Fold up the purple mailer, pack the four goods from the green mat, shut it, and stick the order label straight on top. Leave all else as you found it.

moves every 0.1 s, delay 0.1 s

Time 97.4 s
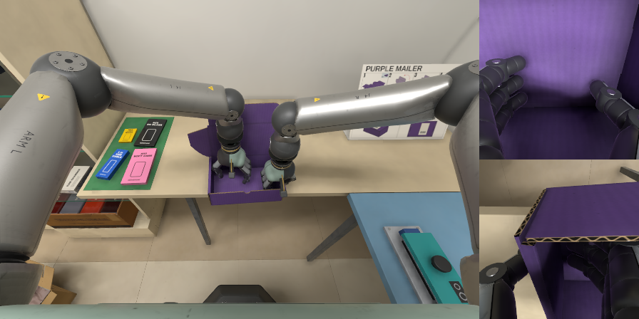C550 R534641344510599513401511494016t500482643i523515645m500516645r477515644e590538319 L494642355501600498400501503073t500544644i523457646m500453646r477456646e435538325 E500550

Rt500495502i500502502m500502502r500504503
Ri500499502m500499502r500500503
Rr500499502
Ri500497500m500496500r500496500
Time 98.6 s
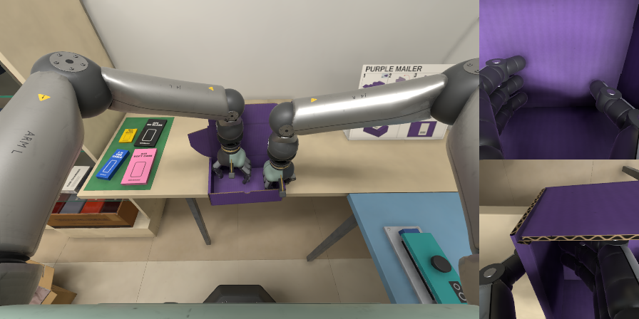C550 R534641344510599513401511494012t500477645i523506647m500506647r477506647e590538319 L494642355501600498400501503073t500544644i523457646m500453646r477456646e435538325 E500550

Rt500524490i500490495m500489494r500489494
Rt500523489i500489494m500489494r500488493
R500499499500500501500t500522490i500488494m500488494r500487494
R500499499500499505500
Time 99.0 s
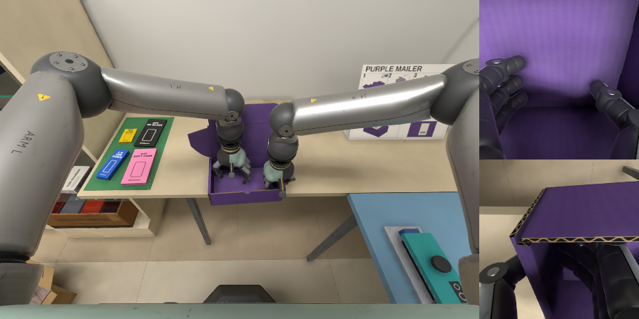C550 R534641344510599513401510494004t500483643i523504645m500505645r477504646e590538319 L494642354501600498400501503073t500544644i523457646m500453646r477456646e435538325 E500550

R501499500499498510500
R502499500499498512500
R502499500499499512500
R502499500499499512500
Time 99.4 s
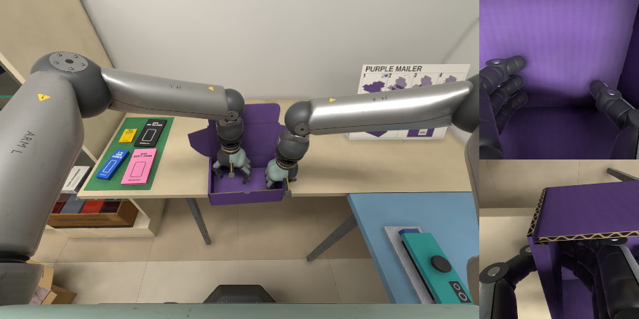C550 R534641344495599512400496492004t500484643i523505646m500505646r477505646e602541313 L493642355501600498400501503073t500544644i523457646m500453646r477456646e434538325 E500550

R502499500499498513500
R502499500499498513500i500487494m500486494r500486493
R502499500499499512500t500519491i500486493m500486493
R501499500500499507500
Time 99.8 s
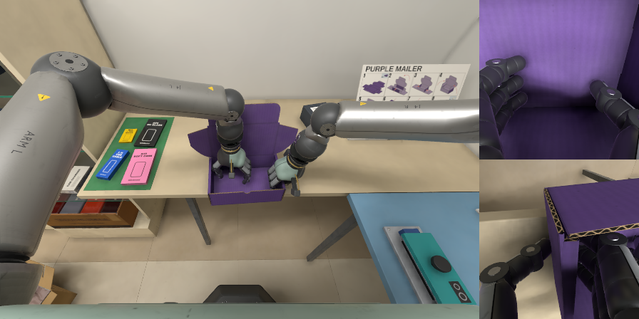C550 R534641344476597510403477490003t500485642i523506646m500506647r477505647e614545305 L493642355501600498400501503073t500544644i523457646m500453646r477456646e434538325 E500550

Rt500517492i500485492m500485492r500485492
hold
hold
hold
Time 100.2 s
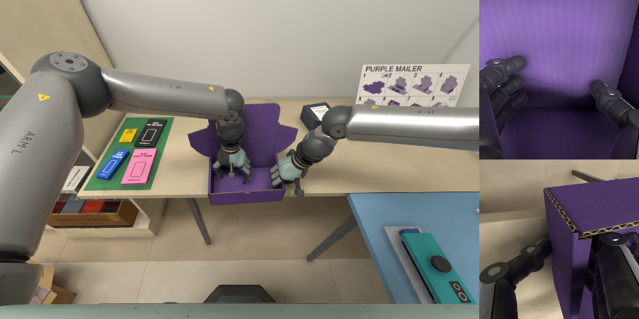C550 R535641344472596510404473489003t500485642i523506646m500506647r477506647e616545305 L494642355501600498400501503073t500544644i523457646m500453646r477456646e435538325 E500550

R499501500500501493500e483492512
R498502500501502485500
R498503500501503481500
R499504500501503482500t500513495i500488494m500488494r500488494
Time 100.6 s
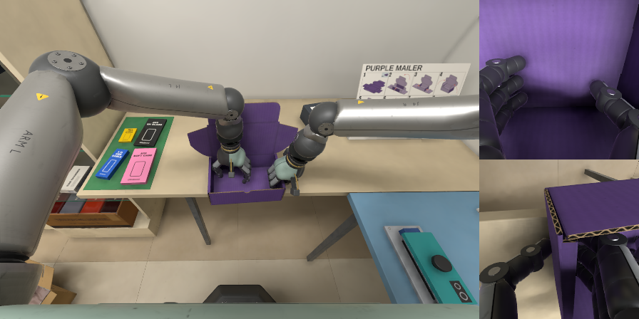C550 R534641344489599511401490491003t500484642i523505646m500505646r477505646e605540312 L494642355501600498400501503073t500544644i523457646m500453646r477456646e435537325 E500550

R500503500501501488500t500505499i500496499m500496499r500496499
R502502500t500501500i500501501m500501501r500501501
R503500500t500501499i500502500
R502499500t500500499i500501500m500501500r500501500
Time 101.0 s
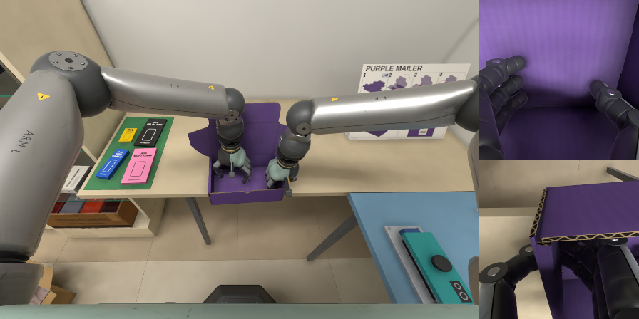C550 R534641344499599512400500492007t500483643i523508647m500507647r477507648e599539315 L494642355501600498400501503073t500544644i523457646m500453646r477456646e435537325 E500550

R501493500499500501500i500501499m500501499r500501499
R501486500498500502500t500498500i500502500m500502499r500502499
R501481500497500503500t500498500m500502499r500502499
R500481500497500503500t500499500
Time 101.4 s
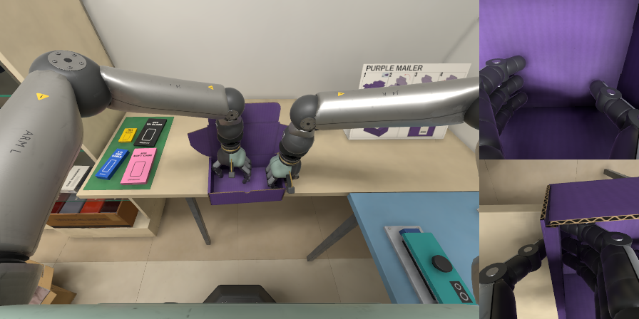C550 R535635344496599510400497492010t500482643i523510647m500510647r477510647e601536313 L494642355501600498400501503073t500544644i523457646m500453646r477456646e434537325 E500550

R499488500t500500499
Rt500502500
Rt500502500m500499500r500499500
Rt500496503i500498500r500498500
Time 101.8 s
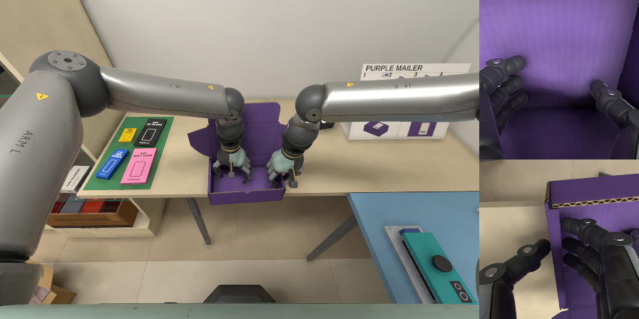C550 R535632344495600508400495492010t500482643i523510647m500510646r477510647e602535313 L494642355501600498400501503073t500544644i523457646m500453646r477456646e434537325 E500550

Rt500499503i500495500m500496500r500495500
Rt500501502i500495500m500495500r500494500
Rt500503501i500499500m500495500r500499500
Rt500505500m500501500
Rt500501500i500498499m500499499r500498499
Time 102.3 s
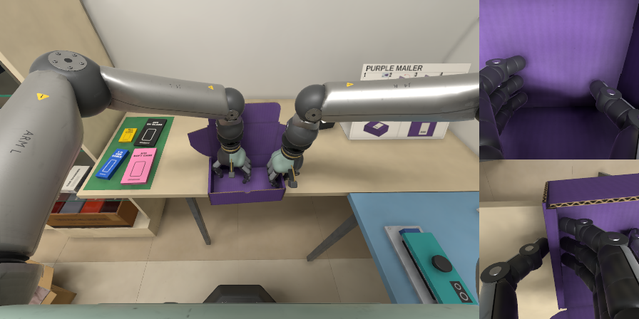C550 R534632344494600508400495492008t500483645i523509647m500509647r477509647e602535313 L494642355501600498400501503073t500544644i523457646m500453646r477456646e435537325 E500550

Rt500509496i500492497m500493497r500492497
Rt500517492i500487495m500487495r500486495
Rt500524487i500484492m500484493r500483492
R500503500500500499500t500523488i500485493
R500506500500500497500t500523488r500485493
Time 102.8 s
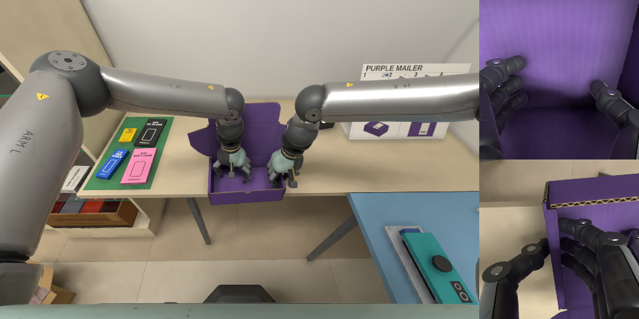C550 R534633344494600508400495492004t500485644i523506646m500506646r477506647e602535313 L494642355501600498400501503073t500544644i523457646m500453646r477456646e435537325 E500550

R500508500500501496500
R500510500500501496500
R501510500t500523488
hold
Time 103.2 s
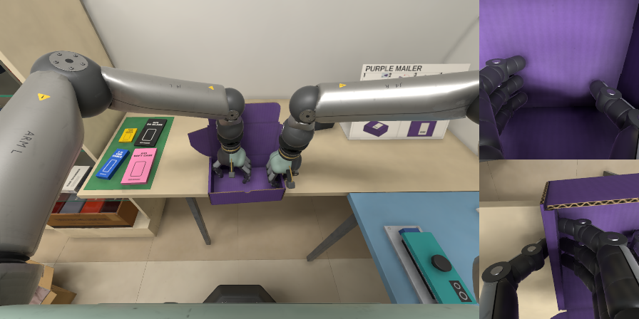C550 R534633345499600509400500493003t500485644i523506646m500506646r477506646e599535315 L494642355501600498400501503073t500543644i523457646m500453646r477456646e435538325 E500550

hold
R502507500t500512495i500493497m500493497r500493497
R502504500t500500501i500499500m500499500r500499500
R502501500499500500500t500499500i500501500m500501500r500501500
R502494500499500503500
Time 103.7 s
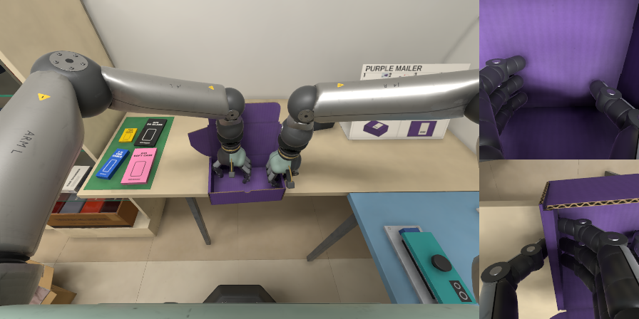C550 R534633345499600509400500493006t500483644i523507647m500507646r477507647e599535315 L494642355501600498400501503073t500543644i523457646m500453646r477456646e435537325 E500550

R504480500500499510500t500499499i500500499m500500499r500500499e528494483
R507466501500500518500i500500499m500500499r500500499e547494469
R514465505497508524500t500495500i500504499m500504499r500504499e555505460
R522471509493517527500t500491501i500512499m500512499r500511499e556515454
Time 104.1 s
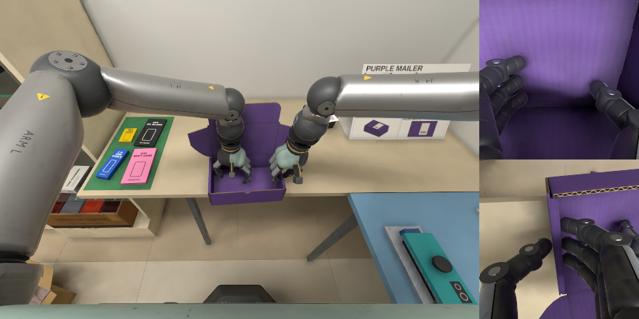C550 R536624345480598508402481494009t500482644i523510647m500509646r477509647e616535303 L494642354501600498400501503073t500543644i523457646m500453646r477456646e435538325 E500550

R526480513490525529500t500487501i500516500m500516500r500516500e548522453
R529484517488530530500t500486501i500516501m500516501r500516501e542524452
R529487516488531528500t500490501
R529487516487531528500t500495500r500506500
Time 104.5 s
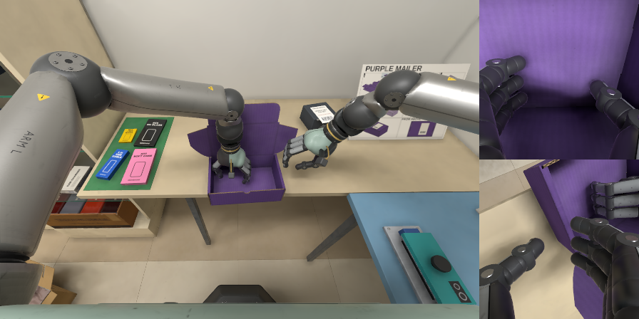C550 R547615351444582510425445535037t500470645i523525646m500525646r477524647e634544282 L493642355501600498400501503073t500544644i523457646m500453646r477456646e434538325 E500550

R528488516487530528500t500499500i500502500m500502500
R525488518485529527500t500501500
R519489524480524523500t500502500
R510492531475517519500t500503500
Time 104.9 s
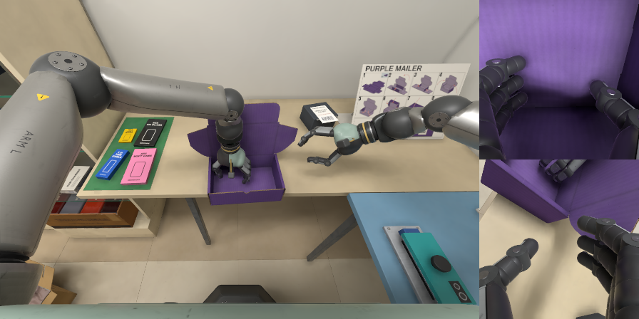C550 R558609359423559524475437573043t500468645i523528647m500528647r477528647e640551271 L493642355501600498400501503073t500544644i523457646m500453646r477456646e434538325 E500550

R500495539469509515500
R492497543465503512500e461495566
R484497541467499509500e449489571
R480497537471497507500e440490567
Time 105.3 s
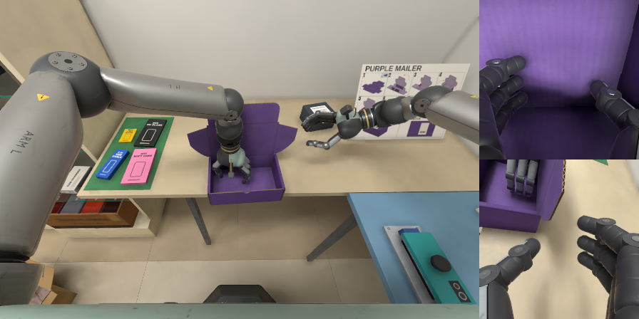C550 R558607376413549507494476597040t500470645i523528647m500528647r477528647e625550295 L493642355501600498400501503073t500544644i523457646m500453646r477456646e434538325 E500550

R474497522480498505500e453499545
R468497504491500502500t500499500i500501500m500501500
R472499487r500501500
R484500476500500500500
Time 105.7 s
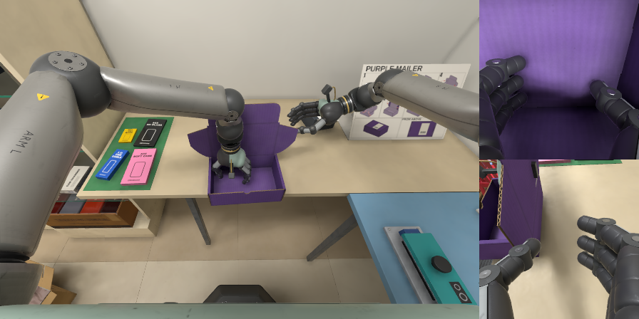C550 R546606382410544493493500600041t500470645i523528647m500528647r477528647e615551305 L494642354501600498400501503073t500544644i523457646m500453646r477456646e434538324 E500550

R489500471i500501500m500501500
R487500471t500499500
R482500475
R477500479t500499500i500499500m500499500r500499500
